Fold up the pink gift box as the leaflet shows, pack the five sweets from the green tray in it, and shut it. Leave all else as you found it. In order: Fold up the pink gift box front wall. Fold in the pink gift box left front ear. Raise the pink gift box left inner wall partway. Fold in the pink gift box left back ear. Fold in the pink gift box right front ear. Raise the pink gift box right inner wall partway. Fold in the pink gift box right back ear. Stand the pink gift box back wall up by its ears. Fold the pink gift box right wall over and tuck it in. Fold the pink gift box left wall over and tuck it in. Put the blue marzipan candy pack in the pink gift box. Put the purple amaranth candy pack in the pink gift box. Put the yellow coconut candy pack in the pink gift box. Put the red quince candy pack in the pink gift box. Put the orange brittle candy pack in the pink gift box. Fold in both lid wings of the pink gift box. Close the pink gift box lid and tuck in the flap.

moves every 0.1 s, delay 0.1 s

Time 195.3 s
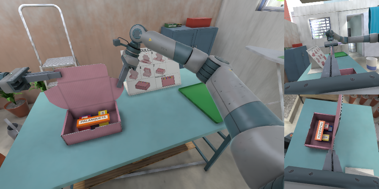C537 R471589384459590485469502595002e573555361 L416562367595500530530498405002e355585265 E479537

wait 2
L501500496508499502500e503510500
L502501493516499505500e505517499
L504502488530500509500
L505504485541500513500
L506508482551500516500
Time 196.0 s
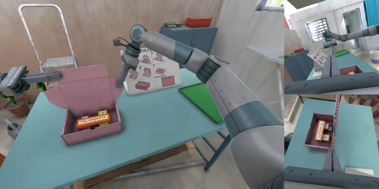C537 R471589384459590485469502595002e573555361 L417562364595501530529527408002e357592264 E479537

L506512482557500518500
L506516483561500519500
L505519486562501519500
L503521490562501519500e516531498
L502523494562501519500e517529501
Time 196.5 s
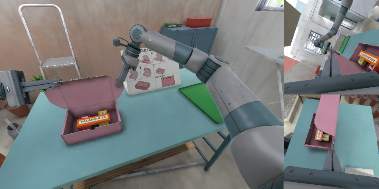C537 R471589384459590485469502595002e572555361 L419568357595500531511593465002e361605260 E479537

L501523497560501519500
L500522500558500518500
L499520504553500517500
L499517505548500515500
L499513506539500513500
